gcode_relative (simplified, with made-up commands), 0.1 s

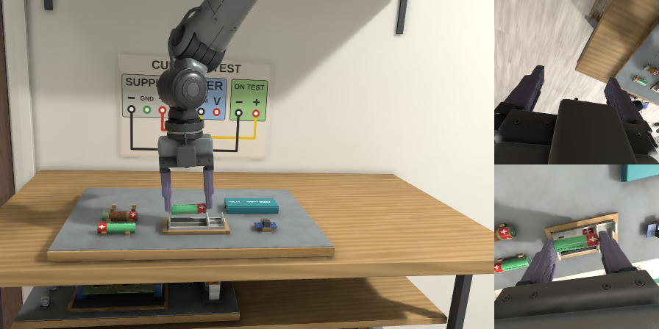R 277 -452 870, -1 -7 -100, -27 -96 7, 64. L 391 -34 1080, 0 0 -100, 0 -100 0, 94. Base. Camera -493 -211 1145, 88 -41 -24, -41 -91 6

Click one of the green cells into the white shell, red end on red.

T1 G91 G1 X0.3 Y1.0 Z-0.8 A0.0 B0.0 C0.0 S53.0
